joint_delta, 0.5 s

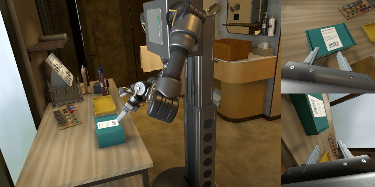R joints -27 15 -56 118 58 -11 -99, 312 -139 144, 93 0 -37, 37 0 93, 60. L joints 35 28 -108 122 52 -70 27, 371 52 136, 57 -33 -75, -50 -86 0, 60. Torso joints 918. Base. Camera 501 1094 641, -22 -91 -35, -96 26 -9

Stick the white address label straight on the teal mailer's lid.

R497508502512501495498500 L319534593587776640143500
